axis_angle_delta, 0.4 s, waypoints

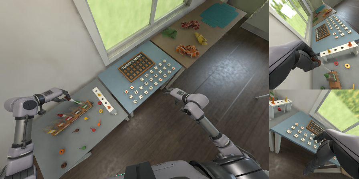R 350 -330 1092, 0 0 -100, 91 42 0, 96, tips 15 -12 123, 26 105 124, 5 106 125, -16 106 122, -40 102 103. L 485 427 1164, 1 -2 -100, -75 66 -2, 3, tips 15 -38 124, 21 -59 125, 5 -53 125, -12 -43 56, -28 -40 51. Base. Camera 215 -11 1789, 35 -7 -93, -20 -98 0

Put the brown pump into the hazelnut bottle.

right position: 0.0 0.0 0.0; rotation: -0.99 0.08 -0.07 0.1; thumb: 0.0 0.0 0.0; index: 0.0 0.0 0.0; ring: 0.0 0.0 0.0
left position: -1.5 10.4 -0.9; rotation: -0.02 -0.07 1.00 10.5; gripper: 0.0; thumb: 0.1 -1.0 -0.3; index: -0.1 0.7 -0.3; middle: 0.0 0.2 -0.1; ring: 0.0 0.1 0.1; little: 0.0 0.0 0.0
base: 0.0 0.0 0.0
